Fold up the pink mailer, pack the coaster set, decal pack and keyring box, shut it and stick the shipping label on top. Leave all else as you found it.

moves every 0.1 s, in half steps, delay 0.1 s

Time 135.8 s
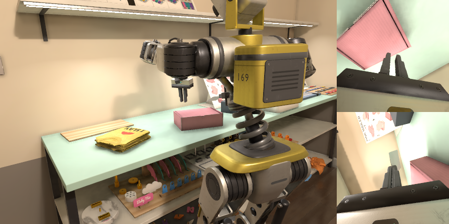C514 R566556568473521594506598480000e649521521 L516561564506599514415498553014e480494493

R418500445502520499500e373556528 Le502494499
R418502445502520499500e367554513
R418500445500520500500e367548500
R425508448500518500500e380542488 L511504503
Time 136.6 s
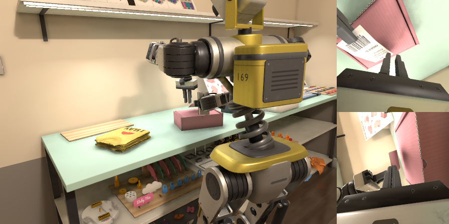C514 R536562548496520598501598480000e602541524 L525564566507599514415498553014e489496495

R497544499 L538534511502500499500
R500536500 L516536505
R500520500 L504536502
L501530502
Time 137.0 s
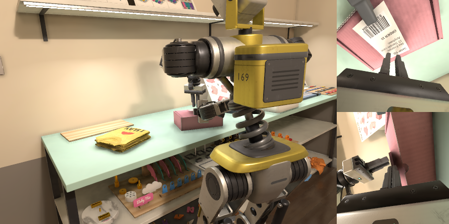C514 R535571547497520598501598480000e602545521 L534572569507599514416498554014e500503497

L500518500
R500500500498500501513
hold
hold
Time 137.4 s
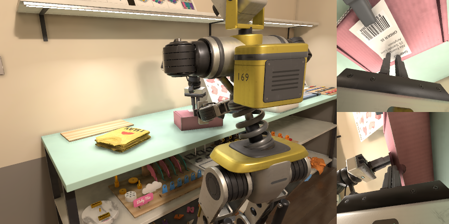C514 R535572547497521598501598479005e602546521 L534575569507599515416498554014e501506497

hold
R502500499
R502496499
R501492493
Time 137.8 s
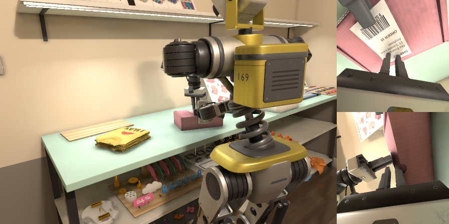C514 R535572547497521598500598479013e602546521 L534575569507599515416498554014e501506497

R502490478e498510492
R507488464e505522485
R528486464e530532476
R542486474e547534473
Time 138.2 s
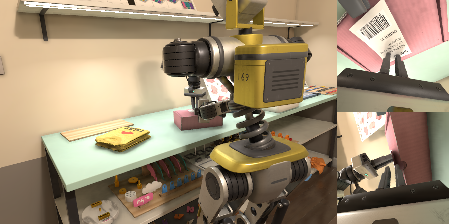C514 R536570542497521598501598479013e602548519 L534575569507599515416498554014e501506497

R530490488e531520482
hold
hold
hold
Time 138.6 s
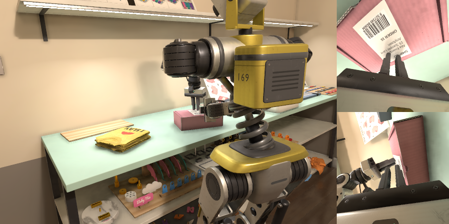C514 R542567539497521598500598479013e609552516 L534575569507599515416498554014e501506497

hold
R535494510e545508490 L501494493
R571486520e592514475 L504482482
R585484521e607510465 L508482466e460462498
